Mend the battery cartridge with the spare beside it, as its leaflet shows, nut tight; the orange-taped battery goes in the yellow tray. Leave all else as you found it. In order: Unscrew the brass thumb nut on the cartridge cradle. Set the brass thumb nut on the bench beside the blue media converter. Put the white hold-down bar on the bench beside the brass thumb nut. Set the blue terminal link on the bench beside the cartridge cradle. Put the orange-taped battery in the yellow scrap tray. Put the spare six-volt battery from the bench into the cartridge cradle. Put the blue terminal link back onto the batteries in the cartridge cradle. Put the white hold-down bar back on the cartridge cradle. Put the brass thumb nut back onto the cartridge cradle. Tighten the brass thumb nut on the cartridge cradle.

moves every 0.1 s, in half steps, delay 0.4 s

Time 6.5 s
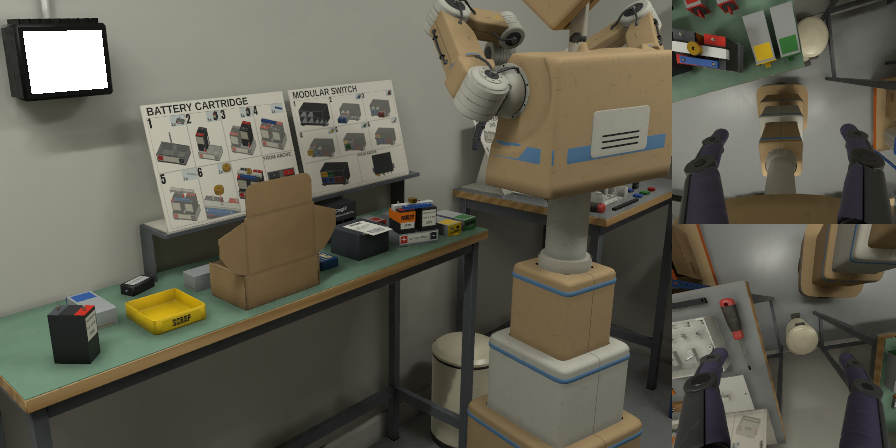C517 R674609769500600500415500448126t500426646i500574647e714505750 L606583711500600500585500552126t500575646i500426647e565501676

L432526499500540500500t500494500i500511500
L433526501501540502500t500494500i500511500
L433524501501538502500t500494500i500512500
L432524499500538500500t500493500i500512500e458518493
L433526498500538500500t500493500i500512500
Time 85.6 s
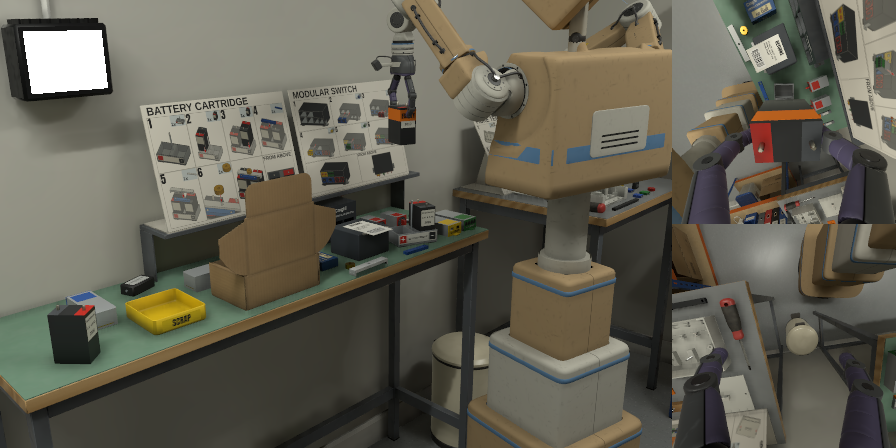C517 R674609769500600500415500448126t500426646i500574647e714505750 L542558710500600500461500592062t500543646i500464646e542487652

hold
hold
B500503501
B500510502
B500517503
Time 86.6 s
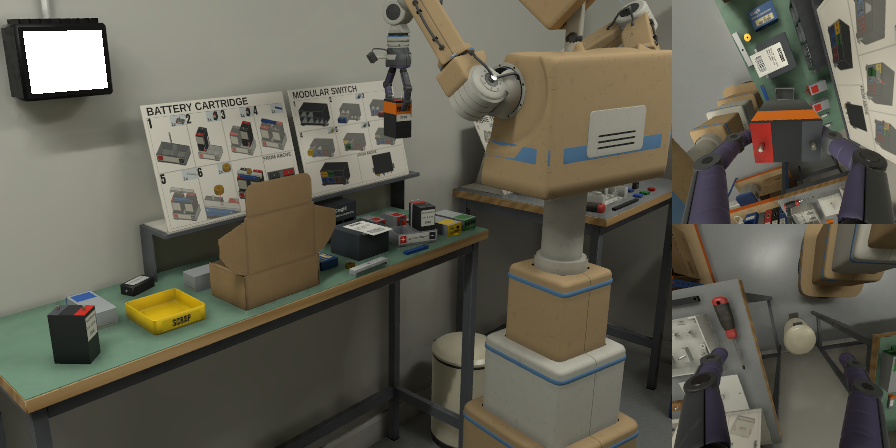C517 R669609767500600500415500447126t500426646i500574647e710505748 L537555707500600500460500592062t500543646i500464646e542484650

B498553512
B498558513
B498562514
B498564514
B498567514
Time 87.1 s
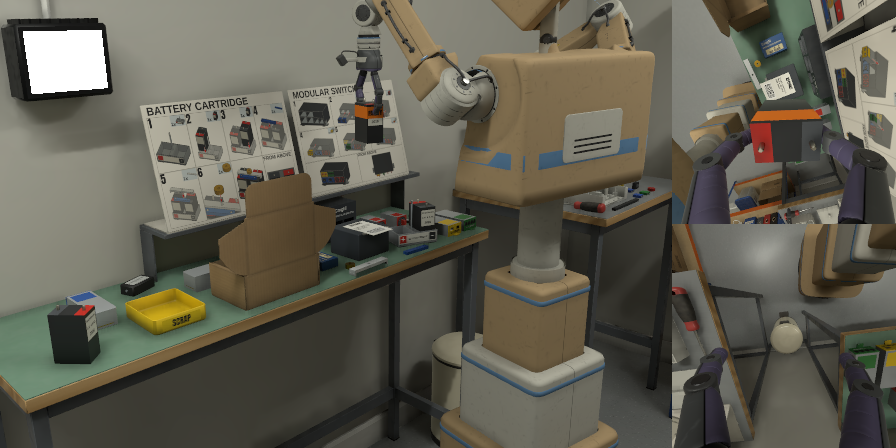C517 R646609755500600500417500444126t500426646i500574647e689505739 L516556690500600500457500590062t500543646i500464646e524484635

B498572515
B497571516
B497571516
B497572516
B498572515
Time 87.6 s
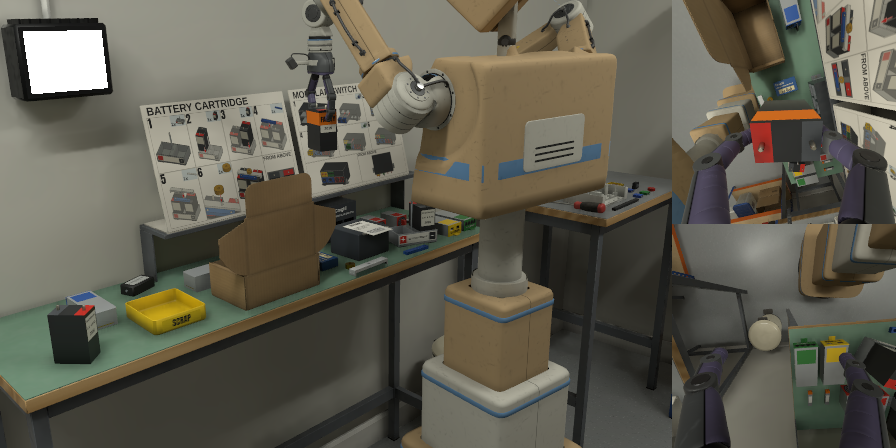C517 R611609736500600500420500440126t500426646i500574647e656505722 L485556664500600500453500588062t500543646i500464646e497484610

B498571515
B497569515
B497566515
B498563514
B498559513
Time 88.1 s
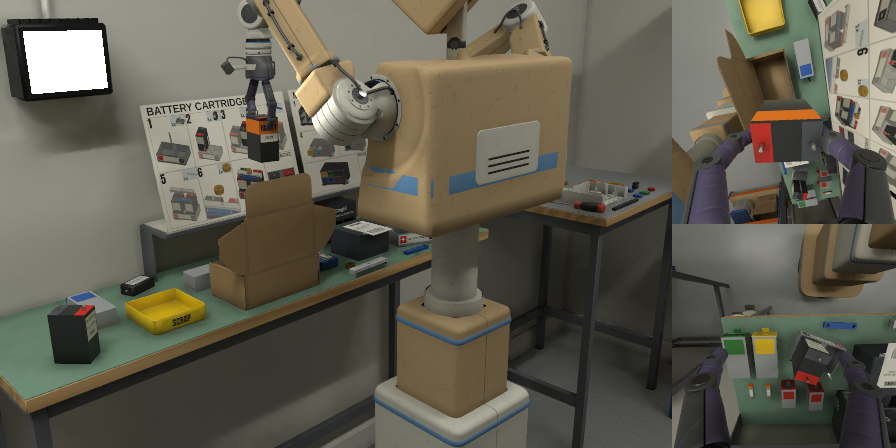C517 R574609712500600500424500435126t500426646i500574647e620505701 L452556633500600500447500585062t500543646i500464646e468484580

B498555512
B499549510
B499543509
B499537508
B499532507
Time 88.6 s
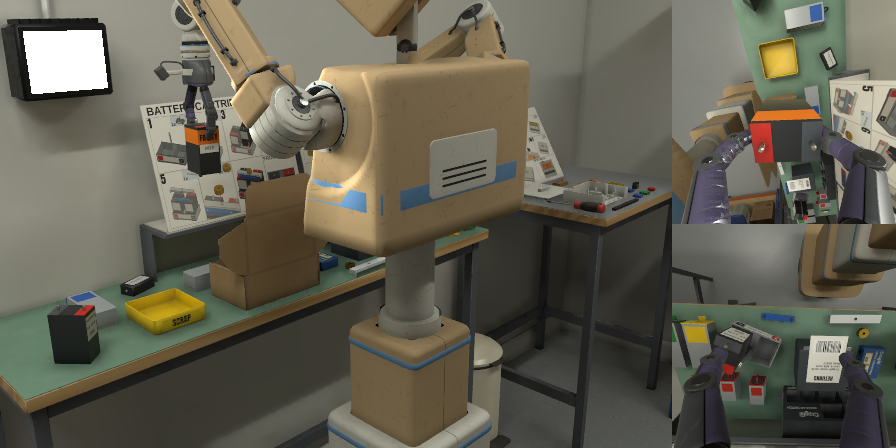C517 R542609689500600500427500431126t500426646i500574647e588505680 L425556604500600500443500582062t500543646i500464646e442484551

B499524505
B499518504
B500511503
hold
hold
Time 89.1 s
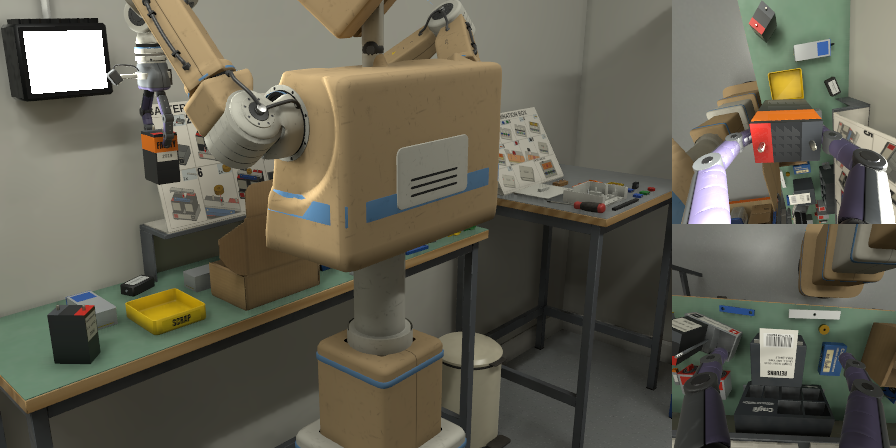C517 R523609674500600500429500429126t500426646i500574647e568505666 L409556585500600500440500580062t500543646i500464646e427484532

hold
hold
hold
L500498494
L501516497
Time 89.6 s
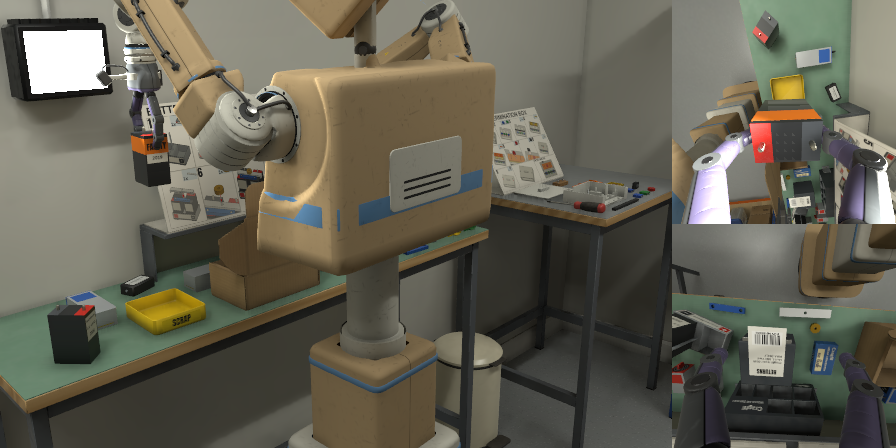C517 R520609672500600500430500429126t500426646i500574647e563505663 L406556582500600500440500580062t500543646i500464646e423484527

L500540500
L501566502
L501582502
L501590502
L501594502
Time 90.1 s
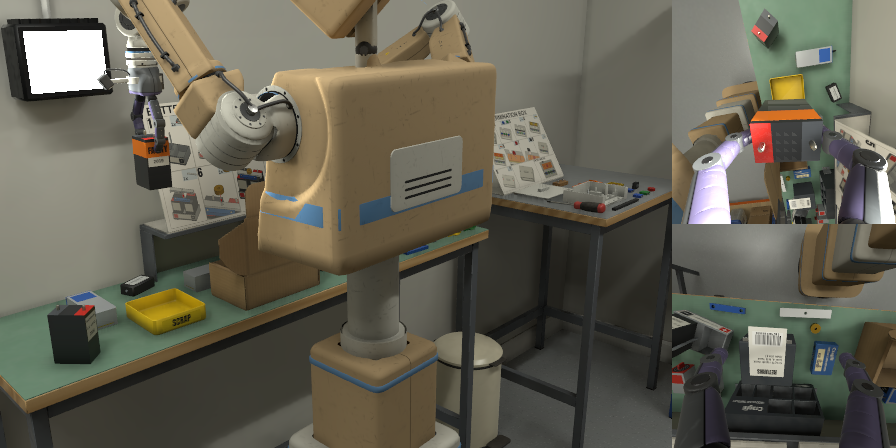C517 R520609672500600500430500429126t500426646i500574647e563505663 L406559583500600500440500580062t500543646i500464646e422485527

L501592502
L503590501
L503590501
L501590504
L499590504
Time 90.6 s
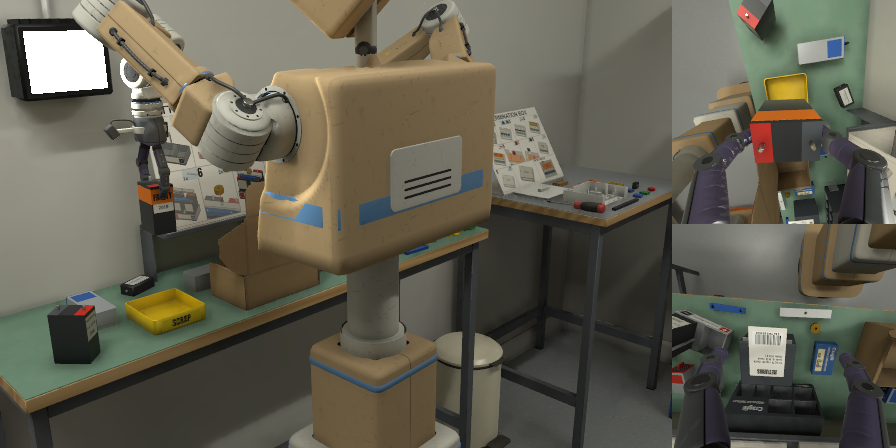C517 R520609672500600500430500429126t500426646i500574647e563505663 L406584584500600500440500580062t500543646i500464646e411497530

L501590504
L500586500
L499574498
L501558497
L501538497e494546508
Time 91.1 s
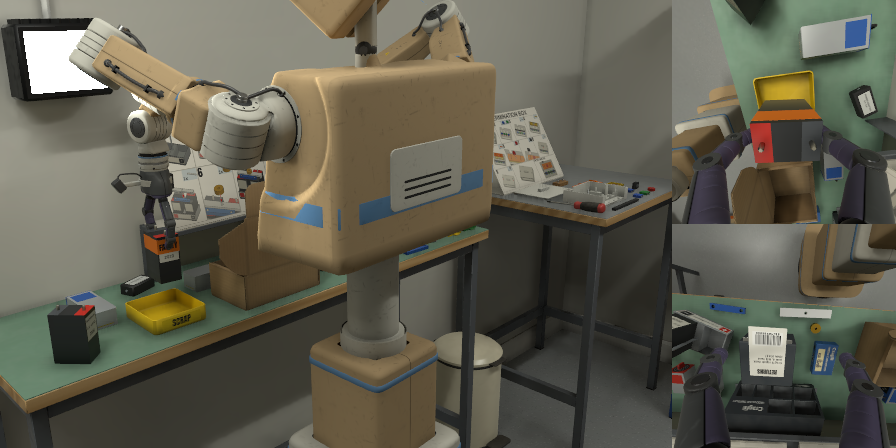C517 R520609672500600500430500429126t500426646i500574647e564505663 L406608586500600500440500580062t500543646i500464646e405513536

L501522497
L501514496
L501504496
hold
hold
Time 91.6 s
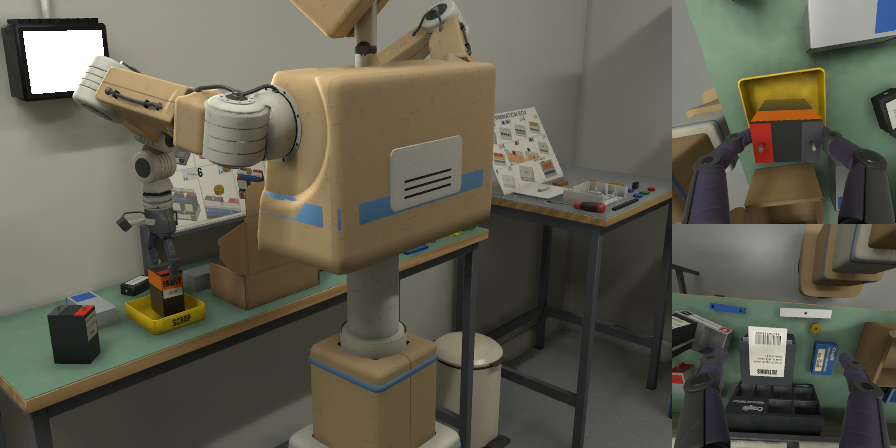C517 R520609672500600500430500429126t500426646i500574647e564505663 L406629587500600500440500580062t500543646i500464646e403527540

L501498497t500464491i500552477
L501498497499498498500t500487498i500520496
Lt500501500i500499500
L501494497500502500500t500503500i500497500
L501472497t500505500i500496500
L501446496t500516500i500481500
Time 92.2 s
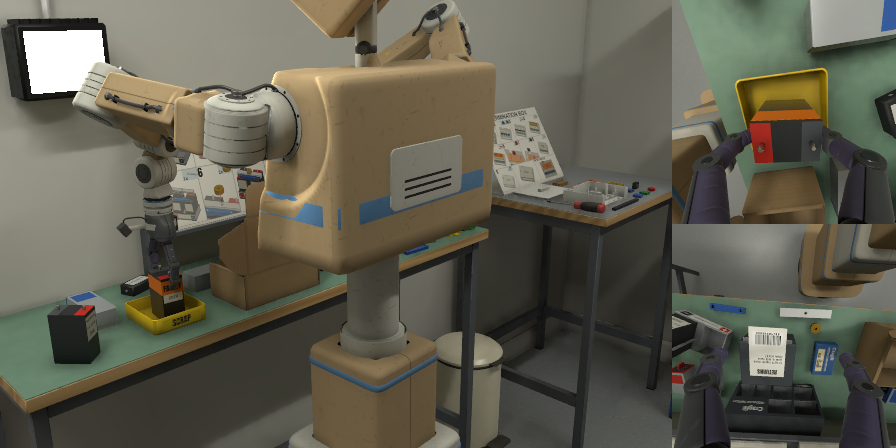C517 R520609672500600500430500429126t500426646i500574647e563505663 L406631586500600500440500580062t500543646i500463646e402530540

L498430492t500516500i500477499
L493430485500496500500t500508500i500484499
L477450465500484500500i500495499
L462476447499470498500i500502500
L452490435499464498500
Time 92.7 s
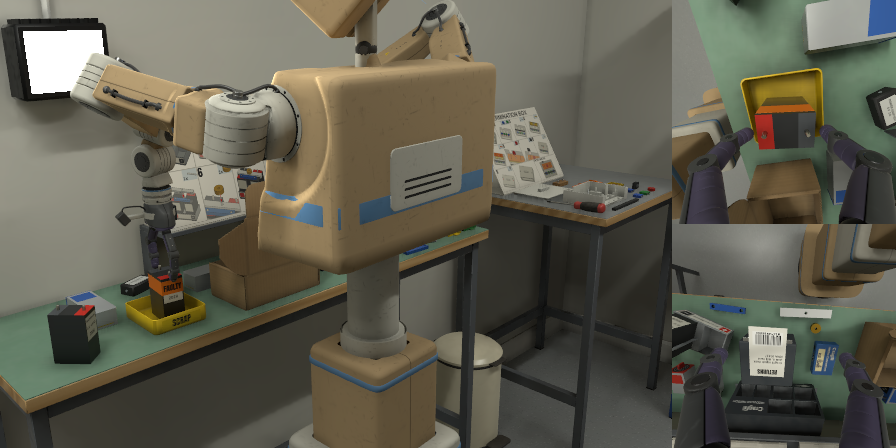C517 R520609672500600500430500429126t500426646i500574647e563505663 L406623586500600500440500580086t500554646i500452647e402526539

L451496431498462501500
L451498430498462501500
L451498430500462500500
L451498430500462500500
L451498431500464500500
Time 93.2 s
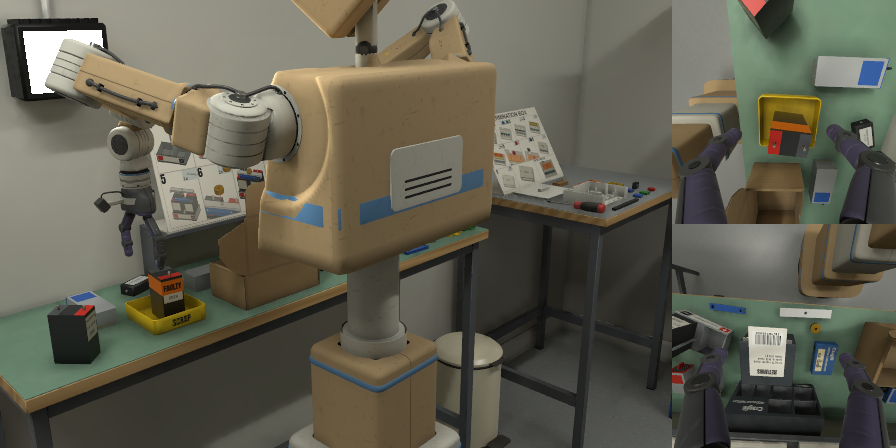C517 R520609672500600500430500429126t500426646i500574647e563505663 L397614575500600501424500565099t500558646i500443646e397520527

L451498431498464501500
L451498431498462501500
L454498433500462500500
L460502439500468500500
L472510456500478500500e499506477
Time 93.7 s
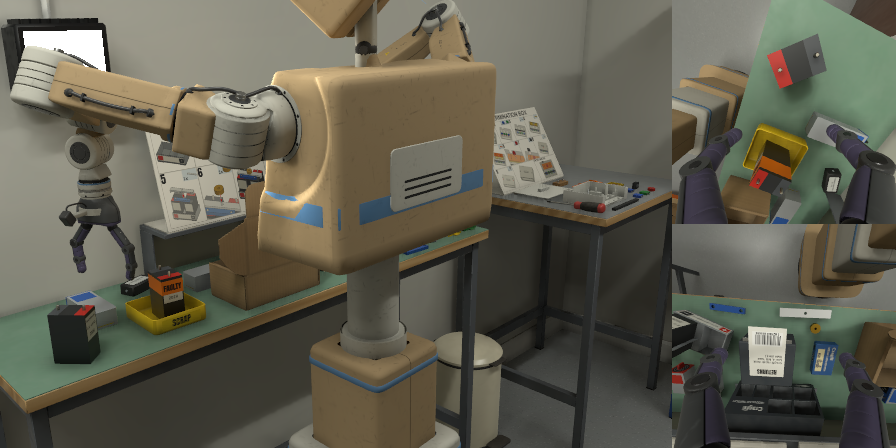C517 R520609672500600500430500429126t500426646i500574647e563505663 L385615558500600501407500538098t500558646i500443646e392522509

L485518479498488501500
L496512493
hold
hold
hold
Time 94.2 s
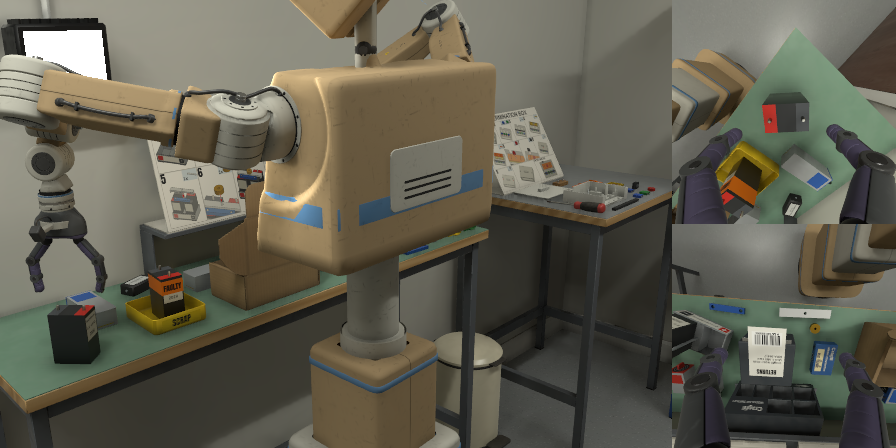C517 R520609672500600500430500429126t500426646i500574647e563505663 L374616542501600501400501508098t500558646i500443646e390524495

hold
hold
hold
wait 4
L503518501t500496500i500506500
L503538503
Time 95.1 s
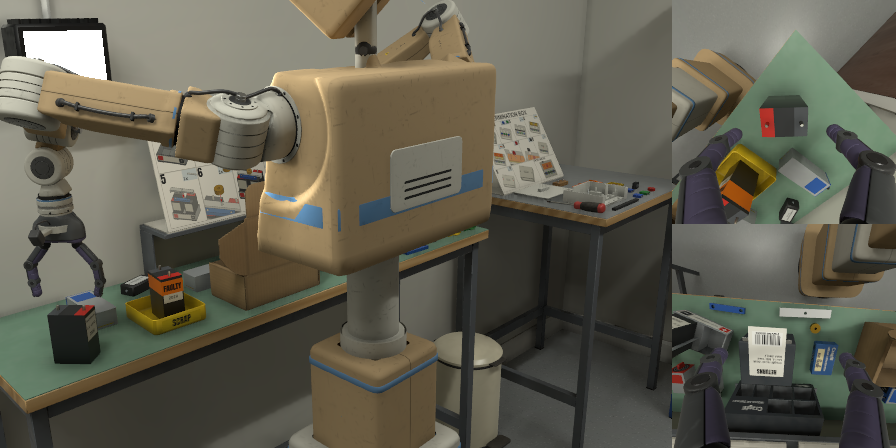C517 R520609672500600500430500429126t500426646i500574647e563505663 L373618541500600500400500506098t500558646i500443646e390525496

L503546501501502502500i500506500e493540513
L502544499t500497500i500506500
L501538497i500506500
L502528499t500497500i500506500
L502514499t500497500i500506500
L502502499500498500500t500496500i500506500
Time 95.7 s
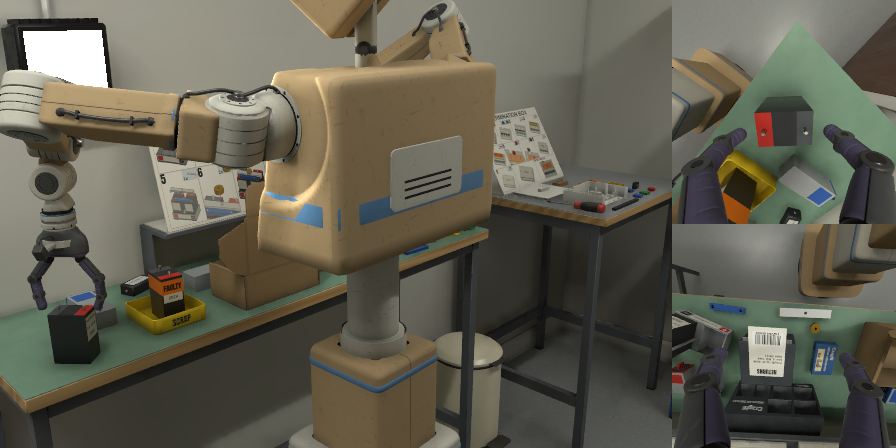C517 R520609672500600500430500429126t500426646i500574647e563505663 L373625542500600499400500506090t500554646i500448646e389530497

Lt500496500i500506500
L502496499500502500500t500496500i500505500
Lt500496500i500501500
L501496497502498499500t500496500
L501498497502498499500t500496500
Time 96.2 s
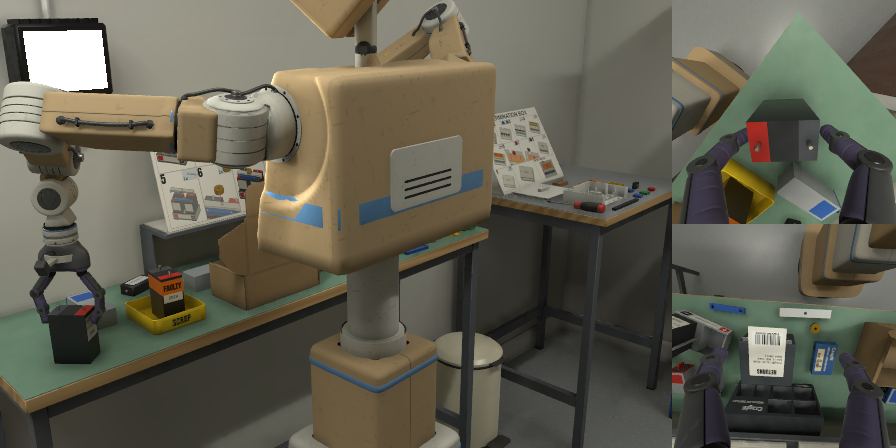C517 R520609672500600500430500429126t500426646i500574647e563505663 L373632542500600500400500506076t500549646i500457646e389534498

L501498497500502500500t500495500
Lt500495500
L504496499500498500500t500495500
L504494499500498500500t500492500i500514499
L503492497500502500500t500474495i500540490
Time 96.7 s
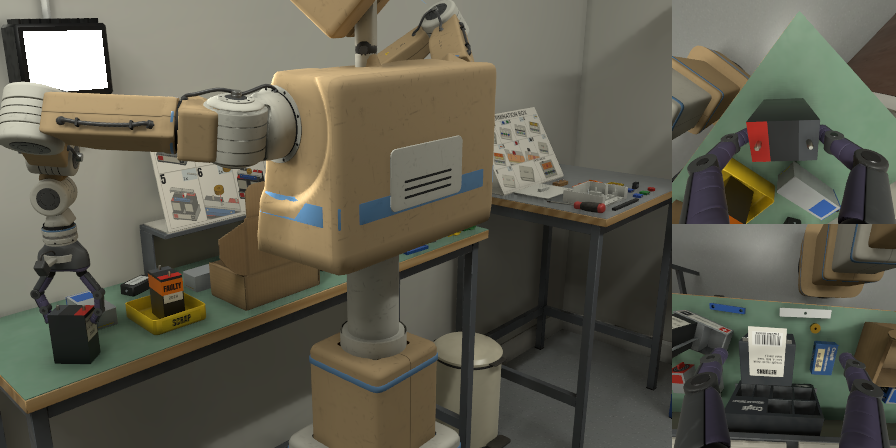C517 R520609672500600500430500429126t500426646i500574647e563505663 L373632542500600500400500506069t500543646i500458646e389534498

L503488497t500458486i500559474
L501480497t500454482i500562468
L502462499t500452480i500562466
L503448501
L503438501
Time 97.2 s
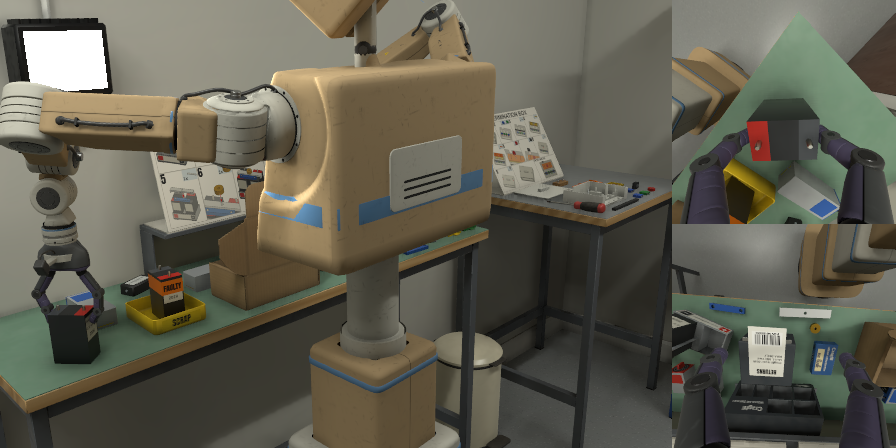C517 R519609672500600500430500429126t500426646i500574647e563505663 L373631542501600500400501507063t500541646i500460646e389534498

L503440501
L503460501
L504482499
hold
hold
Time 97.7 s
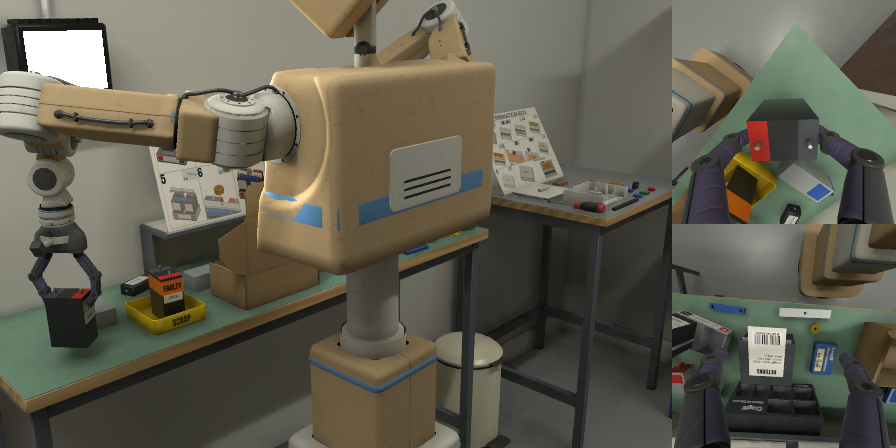C517 R519609672500600500430500429126t500426646i500574647e563505663 L373621542500600500400500507062t500539646i500461646e389529496

L509470508500508500500
L518444517500516500500
L528420529501524502500e510454520
L535408537501530502500e516440533
L541404544500532500500e523432539
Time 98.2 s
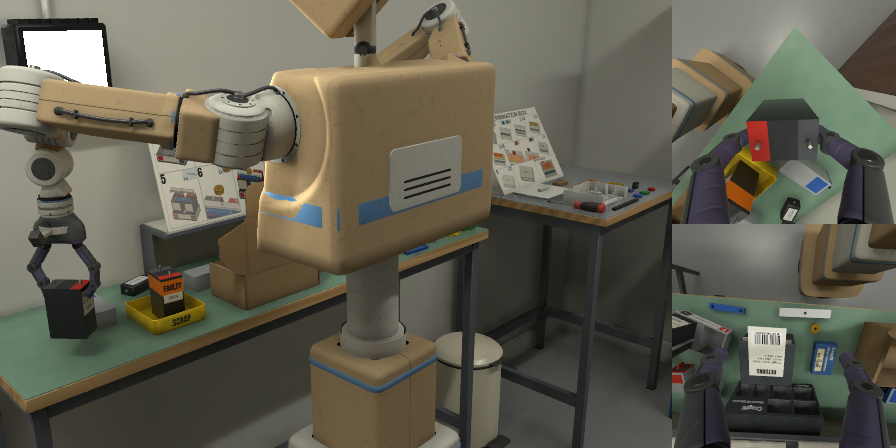C517 R519609672500600500430500429126t500426646i500574647e563505663 L373618542501600500400501508062t500539646i500461646e390527495

L545408549499532498500e529430545
L548410552500532500500e535430552
L551414555500532500500e538438553
L553416557500534500500e545438555
L551418557500534500500e551442555
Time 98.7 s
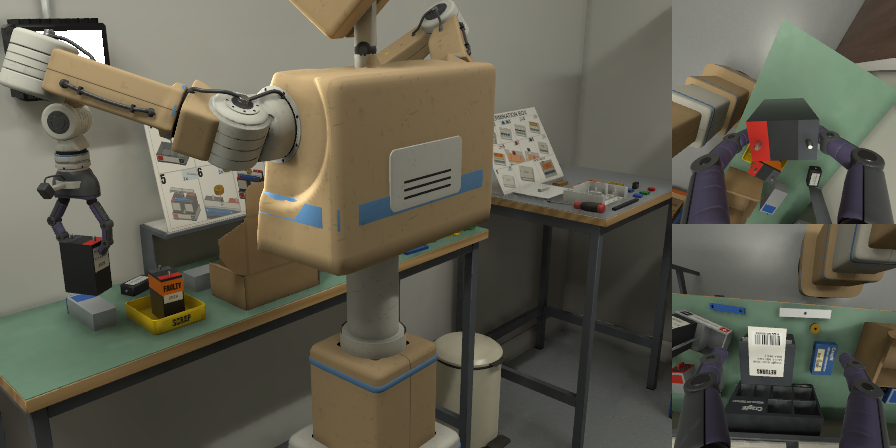C517 R520609672500600500430500429126t500426646i500574647e563505663 L381597552500600500405500532062t500539646i500460646e393515500

L551420557500532500500e551452555
L551422555501530497500e559452555
L549422556502530499500e569450554
L547424550500530500500e569460554
L543434543500526500500e562472550
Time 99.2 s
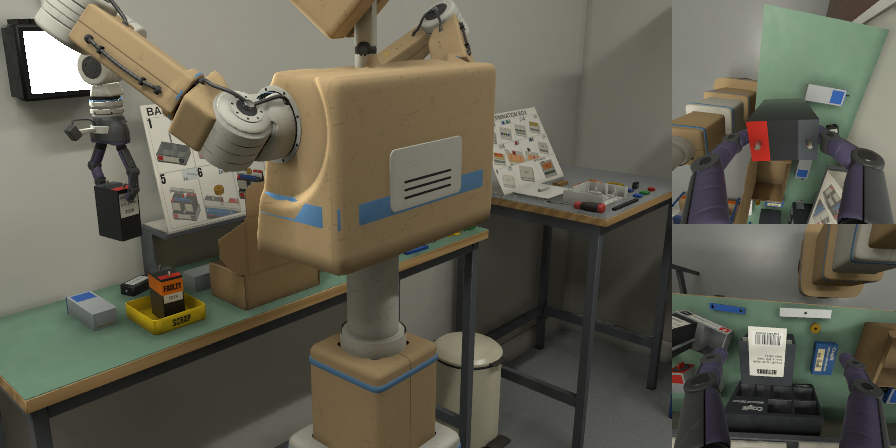C517 R520609672500600500430500429126t500426646i500574647e563505663 L393576567499600500420500560062t500539646i500460646e404497513

L532448534500520500500e552484540
L516472516502510499500e529494525
L504488501e509500510
L500494492500500500500e502502506
L500494494e504502505
